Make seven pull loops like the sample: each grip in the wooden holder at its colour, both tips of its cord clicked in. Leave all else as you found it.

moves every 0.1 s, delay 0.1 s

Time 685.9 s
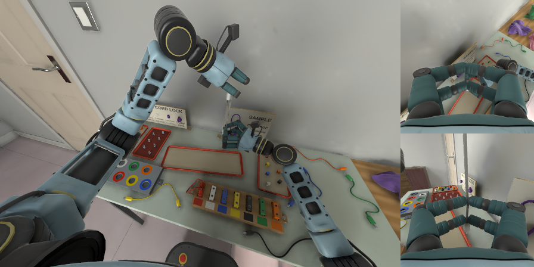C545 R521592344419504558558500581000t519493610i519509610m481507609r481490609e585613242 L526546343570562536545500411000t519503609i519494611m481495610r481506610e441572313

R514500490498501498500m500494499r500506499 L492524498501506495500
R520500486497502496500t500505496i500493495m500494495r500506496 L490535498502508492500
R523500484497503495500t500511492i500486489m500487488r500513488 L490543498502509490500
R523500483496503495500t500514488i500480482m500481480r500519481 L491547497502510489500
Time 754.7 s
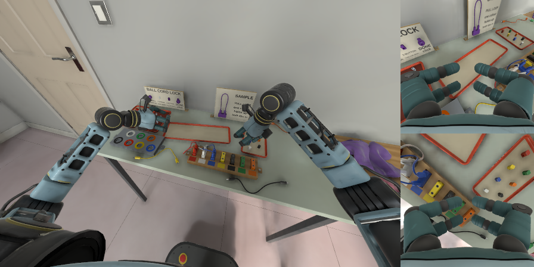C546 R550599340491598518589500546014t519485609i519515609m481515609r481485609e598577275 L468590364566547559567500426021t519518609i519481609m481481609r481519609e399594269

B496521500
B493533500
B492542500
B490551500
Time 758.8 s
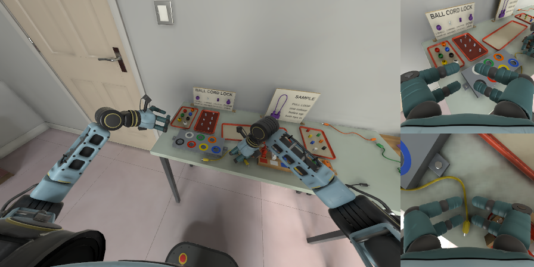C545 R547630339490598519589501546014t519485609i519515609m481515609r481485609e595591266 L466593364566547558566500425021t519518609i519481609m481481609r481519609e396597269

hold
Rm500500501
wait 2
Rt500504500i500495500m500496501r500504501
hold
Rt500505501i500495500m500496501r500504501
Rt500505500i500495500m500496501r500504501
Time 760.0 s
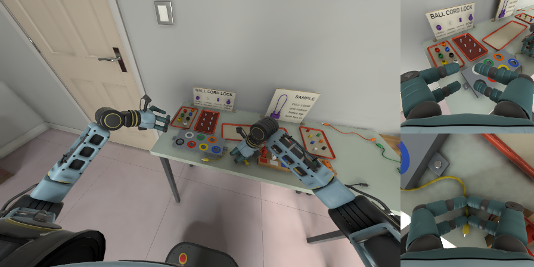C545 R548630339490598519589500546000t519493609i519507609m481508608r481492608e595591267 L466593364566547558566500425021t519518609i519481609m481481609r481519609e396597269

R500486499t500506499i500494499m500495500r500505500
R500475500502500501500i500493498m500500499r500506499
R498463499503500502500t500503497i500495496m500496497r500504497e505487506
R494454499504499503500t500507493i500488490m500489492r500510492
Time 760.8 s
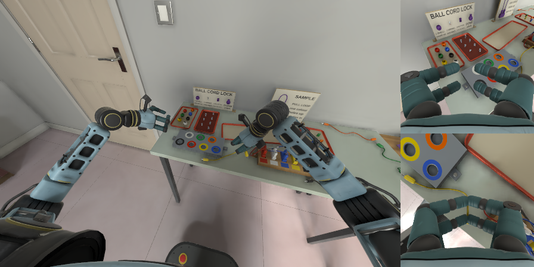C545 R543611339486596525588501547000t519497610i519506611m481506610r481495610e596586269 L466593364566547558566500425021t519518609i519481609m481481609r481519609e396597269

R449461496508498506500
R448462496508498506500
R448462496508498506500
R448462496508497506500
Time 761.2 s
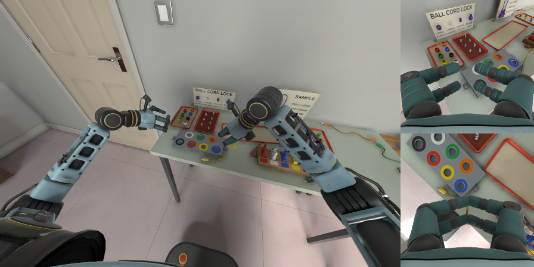C545 R527597338479592533587502550000t519497609i519506611m481505610r481495610e589583275 L466593364566547558566500425021t519518609i519481609m481481609r481519609e396597269

R449461496508497506500e473483518
R452460496508497505500
R461459497508498505500
R474458497507498505500
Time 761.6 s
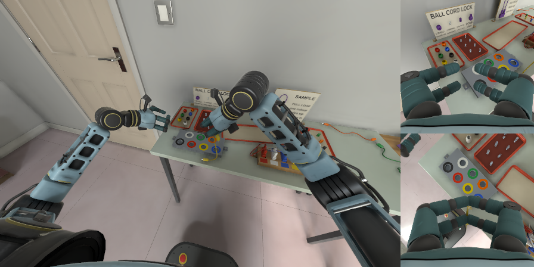C545 R510584338472587540585503553000t519497609i519506611m481505610r481495610e579578282 L466593364566547558566500425021t519518609i519481609m481481609r481519609e396597269

R486458498507498505500 L505501497500502499500
R495459498506498504500 L514502494500505498500
R500460499506498504500 L527503488501510495500
R504462500506498504500 L539504483502515492500
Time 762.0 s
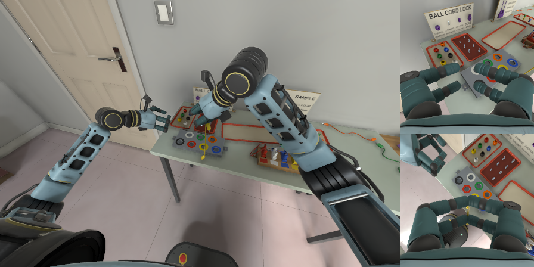C545 R503569337467583546584503555000t519497609i519506611m481505610r481495610e575572285 L467593363568546557565499424021t519518609i519481609m481481609r481519609e396597270

R508464502507498504500 L548504479503518490500
R512467504507498504500 L553505477504519489500
R518471507508498504500 L554505477505519487500
R523474509508499505500 L554505477506518486500
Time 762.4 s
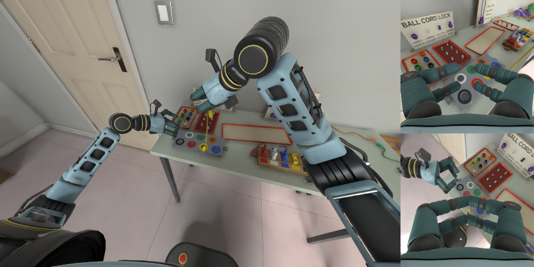C545 R505558338463578550582503556000t519497609i519506611m481505610r481495610e575567286 L479594358579539547552496415021t519518609i519481609m481481609r481519609e401602271

R527479510508499504500 L553506476507518485500
R529483511507499504500 L553506476507516484500
R530487512507498504500 L552505478508515484500
R530491512507498504500 L551504481507513485500
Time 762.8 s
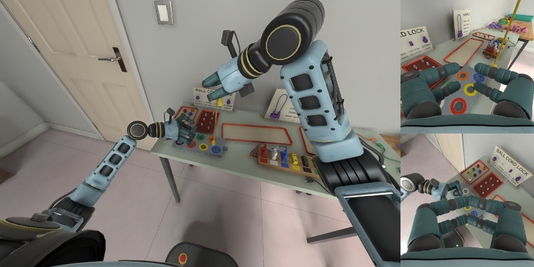C545 R513549342458571556581502558000t519497609i519506611m481505610r481495610e580567285 L499596349593521529531496405021t519518609i519481609m481481609r481519609e411609271

R527494511508498504500 L548503486506510488500
R524497509508499504500 L543502492504506492500
R519498507506499503500 L537502497
R513499505504500502500 L531501501
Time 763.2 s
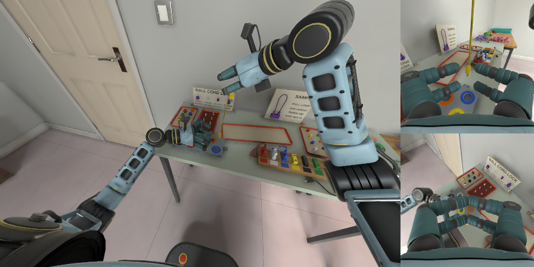C545 R522546346454564561580501560000t519497609i519506611m481505610r481495610e586569282 L515597344598505518519500402021t519518609i519481609m481481609r481519609e423615271

R508500503 L526501503
L521500503
R502501500 L514501502
hold
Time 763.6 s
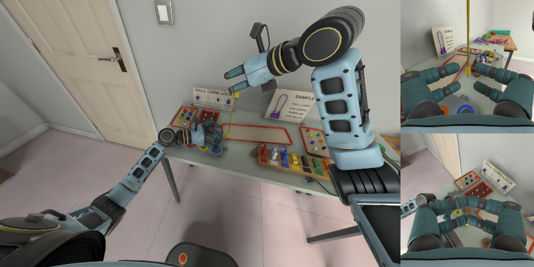C545 R525546348452562563580500560000t519497609i519506611m481505610r481495610e588571281 L525597345598504518518500402021t519518609i519481609m481481609r481519609e429615274

hold
hold
L500501499
hold
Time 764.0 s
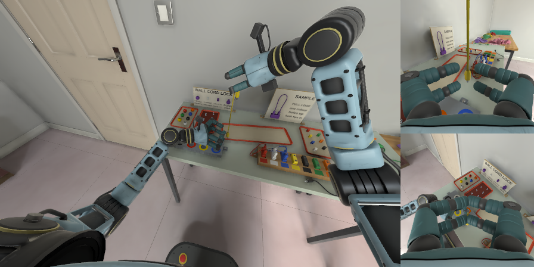C545 R526546348452562563580500560000t519497609i519506611m481505610r481495610e588571280 L527597346598504518518500402021t519518609i519481609m481481609r481519609e431615275

hold
hold
hold
hold
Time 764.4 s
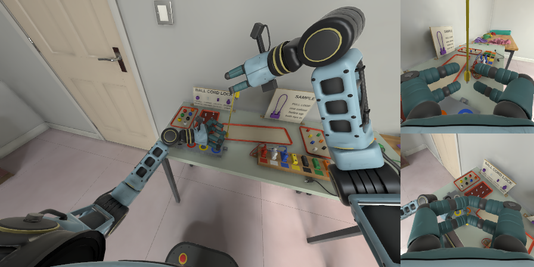C545 R526546348453562563580500560000t519497609i519506611m481505610r481495610e588571280 L527597346598504518518500402021t519518609i519481609m481481609r481519609e431615275

hold
hold
hold
hold
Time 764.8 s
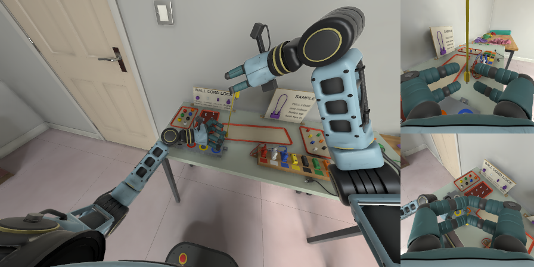C545 R526546348453562563580500560000t519497609i519506611m481505610r481495610e588571280 L527597345598504518518500402021t519518609i519481609m481481609r481519609e431615275

hold
hold
L501500499
L504497500
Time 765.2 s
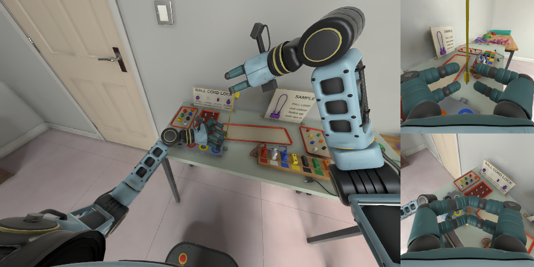C545 R526546348453562563580500560000t519497609i519506611m481505610r481495610e588571280 L527597346598504518518500402021t519518609i519481609m481481609r481519609e431615275

L507493500
L511489501
L513487501
L512488501
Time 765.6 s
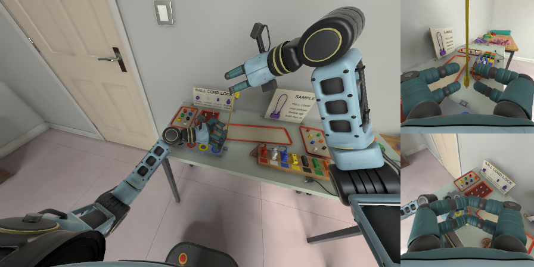C545 R526546348453562563580500560000t519497609i519506611m481505610r481495610e588571280 L529595346598504518518500402021t519518609i519481609m481481609r481519609e432615277

L510491501
L506494500
hold
hold
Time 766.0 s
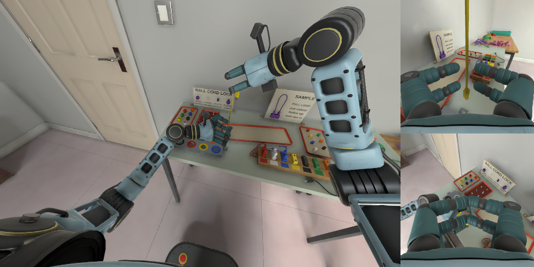C545 R526546348453562563580500560000t519497609i519506611m481505610r481495610e588571280 L532592346598504518518500402021t519518609i519481609m481481609r481519609e434614279

hold
hold
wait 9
L498501499
L497501499
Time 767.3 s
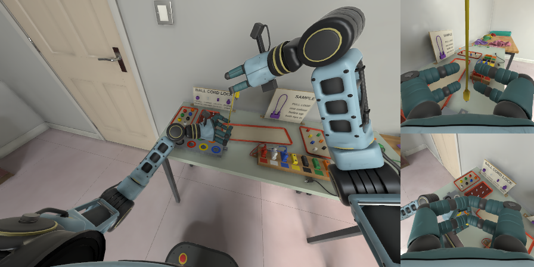C545 R526546348453562563580500560000t519497609i519506611m481505610r481495610e588571280 L533591346598504518518500402021t519518609i519481609m481481609r481519609e434614279

hold
hold
hold
hold
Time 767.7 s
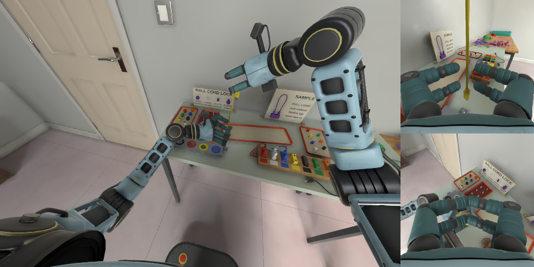C545 R526546348453562563580500560000t519497609i519506611m481505610r481495610e588571280 L532591346598504518518500402021t519518609i519481609m481481609r481519609e434614279

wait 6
Lt500496501i500505500m500505500r500495500
hold
Lt500495501i500505500m500505500r500495500
Lt500495500i500505500m500505500r500495500
Lt500494500i500505500m500505500r500495500
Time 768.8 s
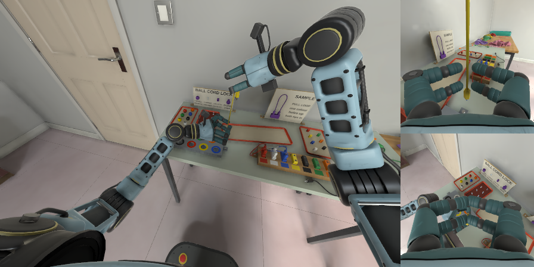C545 R526546348453562563580500560000t519497609i519506611m481505610r481495610e588571280 L532591346598504518518500402011t519513610i519486609m481486609r481514609e434614279

Lt500494500i500505500m500505500r500495500
Lt500495500i500505500m500505500r500495500
Lt500494500i500505500m500505500r500495500
Lt500494499i500506499m500505499r500495499
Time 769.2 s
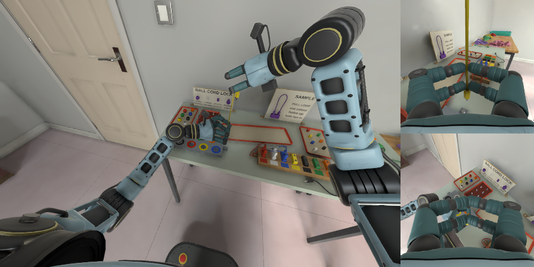C545 R526546348453562563580500560000t519497609i519506611m481505610r481495610e588571280 L532591346598504518518500402001t519508610i519490610m481491610r481509610e434614279

Lt500499498i500501498m500506499r500494499
Lt500493494i500510493m500508494r500492494
Lt500488489i500517485m500515486r500485486
R501501499 Lt500484486i500522479m500521478r500479478
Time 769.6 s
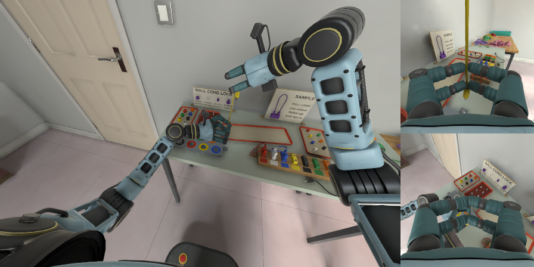C545 R526546348453562563580500560000t519497609i519506611m481505610r481495610e588571280 L532591346598504518518500402000t519507611i519490610m481492611r481508611e434614279

R507506497501500501500e509505494 L501500500500501501500t500485486
R516513495503500502500 L503500500500501502500t500487489i500519484m500517485r500483485
R529524492505501503500 L507500500500502503500t500490492i500515489m500511491r500489491
R539532490507501504500 L510501500500502504500t500492494i500512492m500509494r500491494
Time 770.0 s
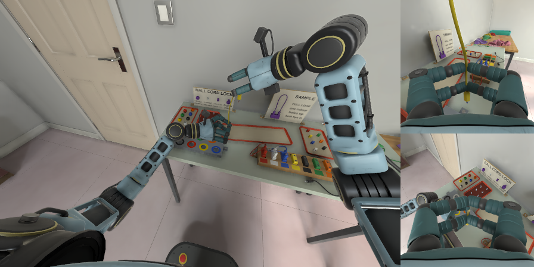C545 R529548347452560564580500560000t519497609i519506611m481505610r481495610e590573279 L533591347598505517517500401000t519506610i519491610m481494608r481505608e434614280

R545538489508502505500 L513501500500503505500
R545540488508502506500 L515501500500504506500m500509493r500491493
R544541488508502506500 L517500499500504506500
R542541489508502506500 L519500498499504505500
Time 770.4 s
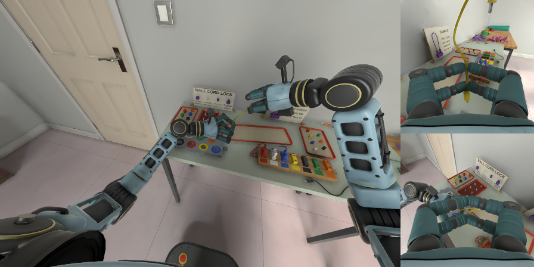C545 R543560344450551570581500558000t519497609i519506611m481505610r481495610e600586266 L537592347599510513513501401000t519507610i519490610m481494609r481506609e436612283

R540541490508502505500 L522500498499504505500
R538541491509502505500 L524500498499504505500
R535541491509502505500 L526500497500503505500
R533542492509502506500 L527501496500503505500
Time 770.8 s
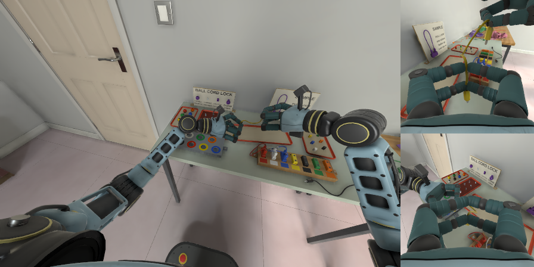C545 R556573341448540575582500557000t519497609i519506611m481505610r481495610e606598247 L544592347598516509509500400000t519507610i519491610m481494609r481506609e440609288

R532542492508502506500 L529501495500504505500
R530541493508502506500 L530500495499504505500
R525536495507501505500 L528500495499503505500
R518529496506501504500 L523500496500502504500
